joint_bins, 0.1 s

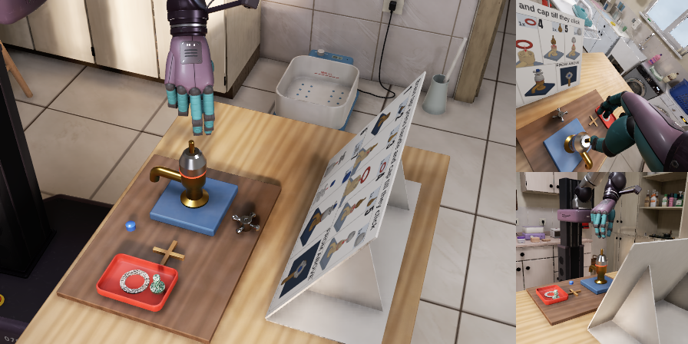R joints -8 48 -37 95 -10 22 65, 563 -249 238, 0 0 -100, 34 -94 0, 42, tips 15 18 124, 24 75 125, 6 76 125, -10 40 66, -21 39 60. Torso joints 863. Camera 860 -1102 946, -17 72 -68, 97 25 2

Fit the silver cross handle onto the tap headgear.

134 138 134 117 128 126 127 95 129 133 128 128 125 128 128 126 127 128 128 128 127 128 127 128
